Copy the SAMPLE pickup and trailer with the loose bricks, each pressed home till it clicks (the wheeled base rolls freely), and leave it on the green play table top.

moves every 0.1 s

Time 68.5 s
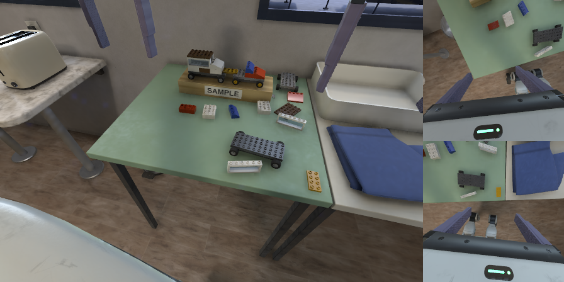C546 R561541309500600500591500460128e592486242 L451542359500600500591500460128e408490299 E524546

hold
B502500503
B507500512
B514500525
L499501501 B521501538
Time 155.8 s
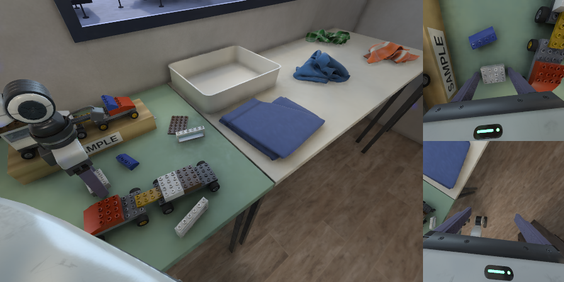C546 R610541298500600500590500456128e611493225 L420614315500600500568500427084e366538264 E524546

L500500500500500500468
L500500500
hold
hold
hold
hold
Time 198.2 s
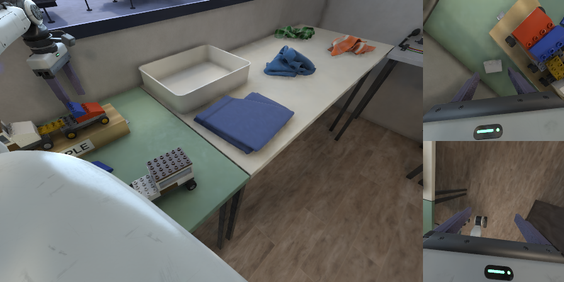C546 R623541270500600500577500436128e608493199 L378597389500600500511500401084e395534315 E537546

hold
L501511501
L501522501
L501526500
L501524500
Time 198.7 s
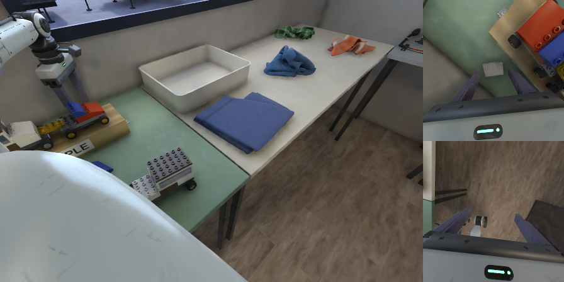C546 R623541270500600500577500436128e608493199 L379606389500600500511500401084e395536315 E537547

L500522500
L500520500
L500515500
L500509500
L500504500
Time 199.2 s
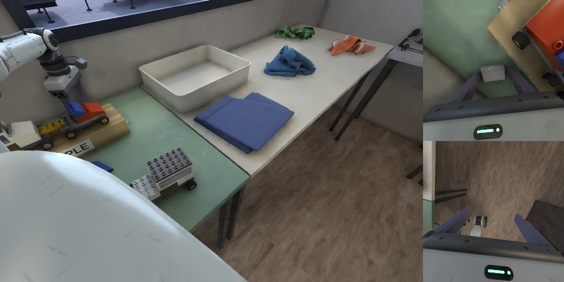C546 R623541270500600500577500436128e608493199 L379614389500600500511500401084e395537316 E537546

L500502500
L500501500
hold
L500500500500500500468
hold
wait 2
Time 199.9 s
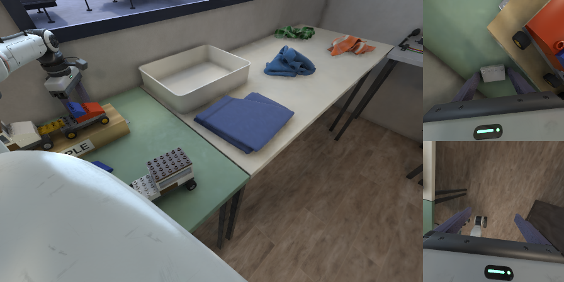C546 R623541270500600500577500436128e608493199 L379614389500600500511500401071e395537316 E537546

hold
hold
hold
hold
L500493500
L500486500
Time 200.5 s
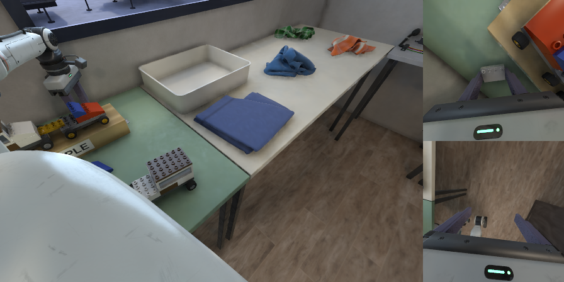C546 R623541270500600500577500436128e608493199 L379612389500600500511500401063e395537316 E537547

L500477500
L501469500
L503459499
L507452498499499500500
L515449495499498500500
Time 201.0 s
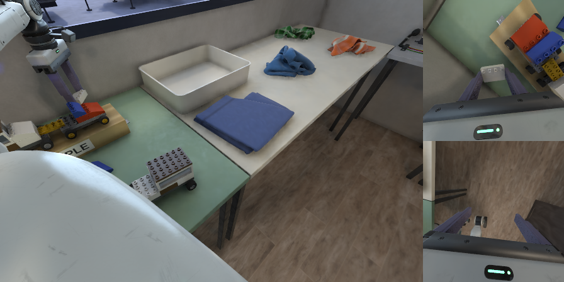C546 R623541270500600500577500436128e608493199 L381591388500600500513500401063e394534315 E537546

L524448491500497500500
L534449487500495500500
L539454484499494500500
L531470488499496500500
L520486492499498500500
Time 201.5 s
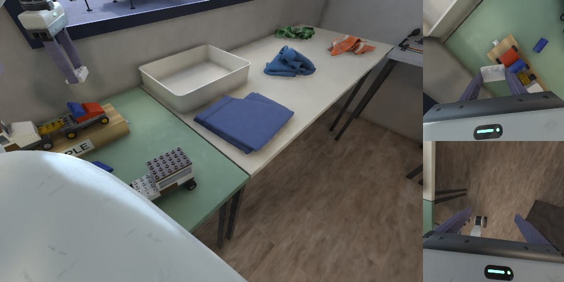C546 R623541270500600500577500436128e608493199 L397569382499600501520501402063e392532313 E537546

L514493495499498499500
L513494495e501497500
L514493495500499500500e500496500
L513494495500498500500e500497499
Re499500500 L512494495e498490497
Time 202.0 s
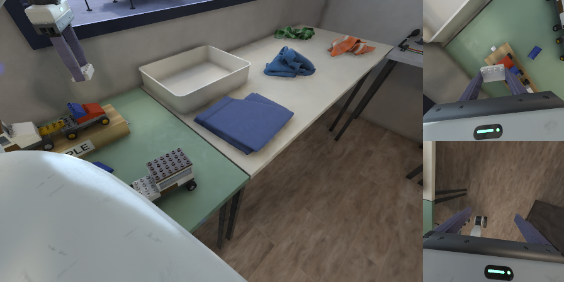C546 R623542270500600500577500436128e608494199 L404567379499600500523500403063e392531313 E537546

L512494495499498499500e499489497
L514491494e499488497
L526488487500496500500e497487494
L541487480500493500500e497488495
L553490474500492500500e497491495
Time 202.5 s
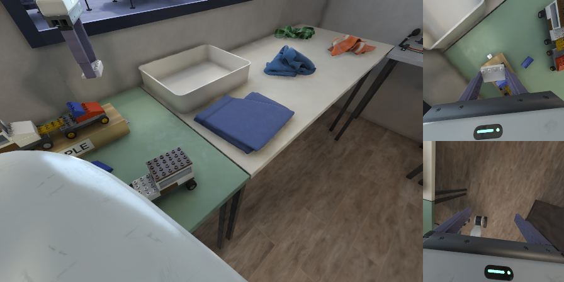C546 R623541270500600500577500436128e608493199 L415562375500600500528500404063e391526311 E537546

L554495473500492500500e500495499
L553500474499492499500e504499504
L553501473499492499500e507498507
L553500472499493499500e509494508
L553500471499493498500e511491509
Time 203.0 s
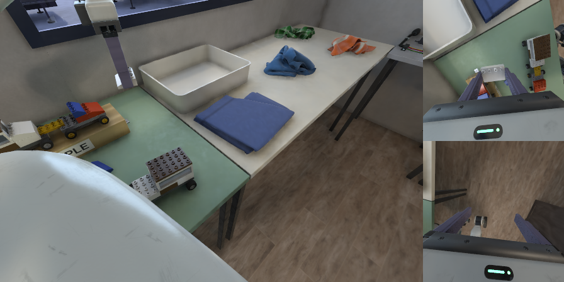C546 R623541270500600500577500436128e608493199 L446561359499600501543501410063e394523313 E537547

L552500471499492498500
L552500470499492499500
L552500469499493499500
L552500468499493499500
L551500468500492499500e527474510
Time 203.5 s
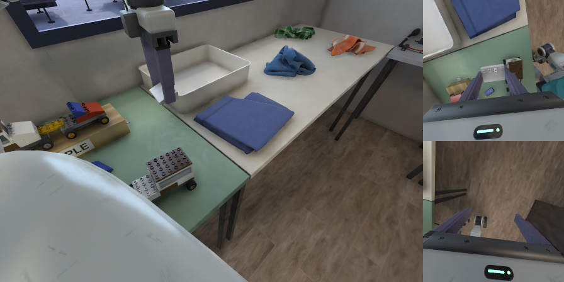C546 R623541270500600500577500436128e608493199 L474561342499600500556501417063e404514319 E537546

L551500467500492499500e530471508
L550500466499493498500e534474508
L549500466499493498500e536476507
L545500469499493499500e536478505
L539500472500494499500e533481503
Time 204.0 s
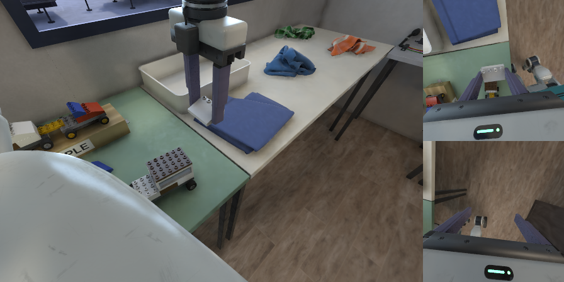C546 R623541270500600500577500436128e608493199 L496561326499600500566501425063e422499323 E537547

L530500478500496499500e526486501
L521500485499497499500
L513500491
L506500496
L502500499500500499500
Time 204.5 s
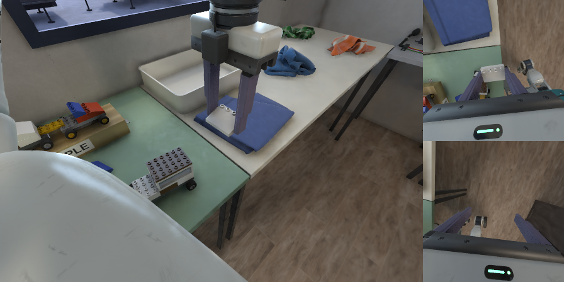C546 R623541270500600500577500436128e608493199 L506561318500600499570500428063e431494323 E537547

hold
hold
B497500502
B487500508
B473500517
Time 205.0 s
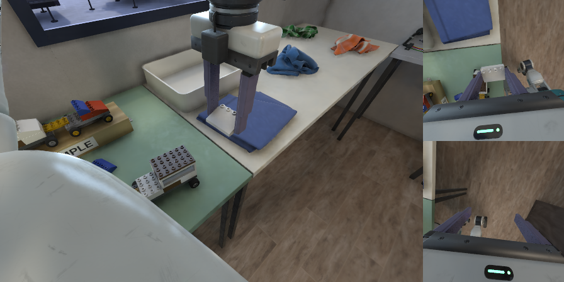C547 R623541270500600500577500436128e608493199 L506561318500600499570500428063e432494324 E537547

B460499525
R498498499 L498499499 B449498531
B442498535
R499500500 L499499499 B439498538
B440498538
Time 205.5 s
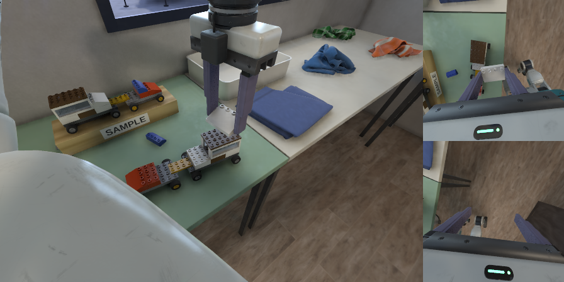C546 R623541270500600500577500436128e608493200 L506561319500600499570499428063e431494323 E537547

L500500500 B443498535
B450499531
B461499525
B474499517
R502501500 L502501501 B488500508
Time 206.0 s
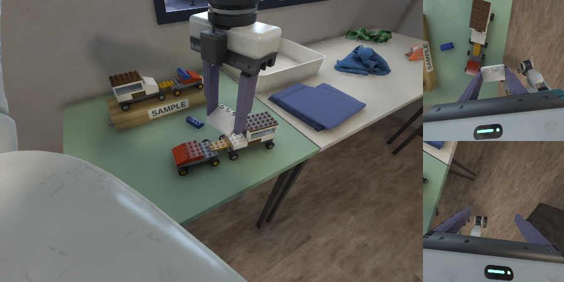C546 R623541270500600500577500436128e608493200 L506561319500600500570499428063e432495324 E537546

B497500496
B501500481
B501500464
R501500498 L501499499 B500500450
B500500440
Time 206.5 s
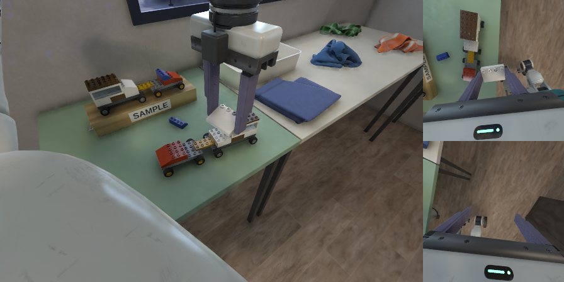C546 R623541270500600500577500436128e608493202 L506561318500600499570499428063e429494321 E537547

R501500499 L501500500 B500500434
B499500431
B499500434
L500500499 B500500441
B500500452
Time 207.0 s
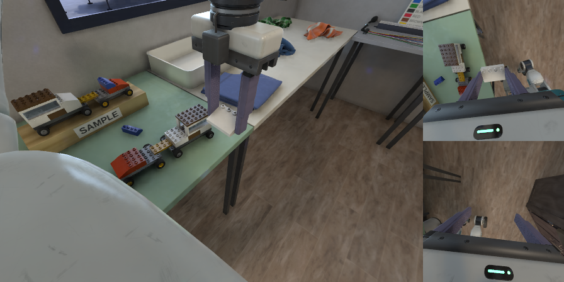C546 R624541270500600500577500436128e608493201 L507561318500600500570500428063e430494322 E537546

B500500466
L499500500 B500500483
R499500501
R499500502 L498500501
hold
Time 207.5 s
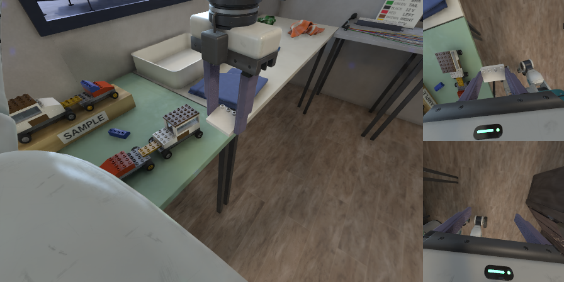C546 R623541270500600500577500436128e608493199 L506561319500600499570499428063e431495323 E537547

R500500500
hold
hold
L493501505
L486503510
L476506517
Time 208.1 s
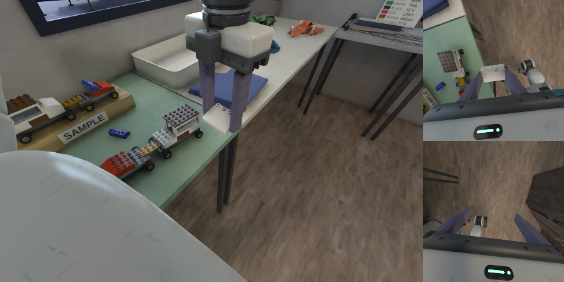C546 R623541270500600500577500436128e608493199 L503562321500600499570499428063e428496323 E537546

L468510523
L459516530e462525497
L452521534e459530494
L449524536e459535491
L450528536501500501500e463536489
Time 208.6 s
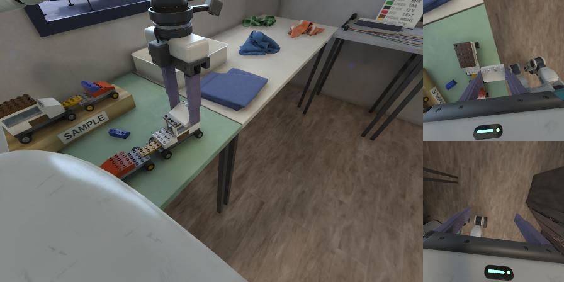C546 R623541270500600500577500436128e608493199 L484570335501600499569499428063e407512321 E537546

L456529532
L464528527
L473524520
L482519513
L491514507
